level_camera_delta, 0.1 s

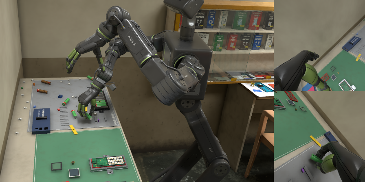R -187 802 1387, 0 100 1, -79 0 -61, 13, tips 15 32 124, 24 60 126, 6 60 125, -10 41 58, -21 41 52. L -149 429 1072, 0 100 0, 100 0 7, 96, tips 15 12 123, 21 -106 124, 4 -106 125, -13 -107 122, -28 -104 102. Base. Camera 840, 3 43 90, 100 -7 0

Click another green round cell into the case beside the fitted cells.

R504474525500484500488t502518494i499491497m500492497r499501498l500500500 L500500500 B500500500
